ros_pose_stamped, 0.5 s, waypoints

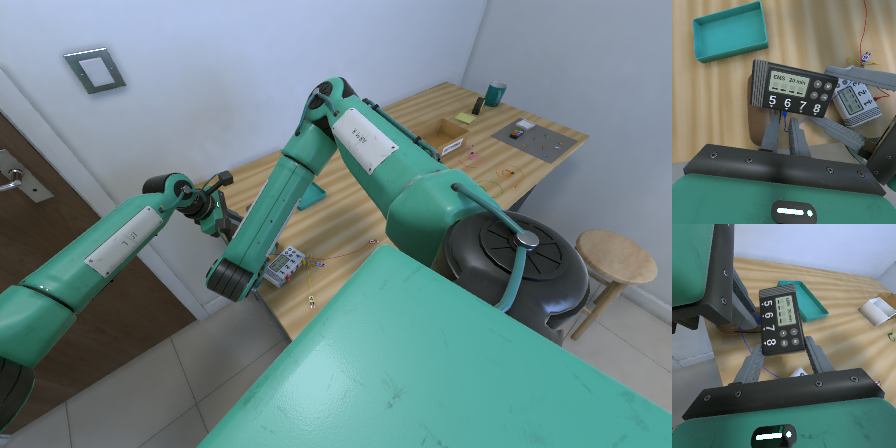R 538 -289 87, 53 -71 -46, -51 -70 49, 60. L 609 -272 95, -8 -52 -85, -86 47 -20, 15. Camera 107 -63 642, 42 -51 -75, -77 -64 0
right_pose: {position: {x: 0.5384, y: -0.2886, z: 0.0873}, orientation: {x: 0.842, y: -0.145, z: 0.378, w: 0.356}}
right_gripper: {position: 0.0596}
left_pose: {position: {x: 0.6085, y: -0.2725, z: 0.0949}, orientation: {x: 0.467, y: -0.842, z: 0.214, w: 0.167}}
left_gripper: {position: 0.0149}

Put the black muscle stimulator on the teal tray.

right_pose: {position: {x: 0.5578, y: -0.3416, z: 0.0847}, orientation: {x: 0.869, y: -0.134, z: 0.380, w: 0.287}}
right_gripper: {position: 0.0496}
left_pose: {position: {x: 0.6193, y: -0.2017, z: 0.1306}, orientation: {x: 0.467, y: -0.842, z: 0.214, w: 0.167}}
left_gripper: {position: 0.0399}
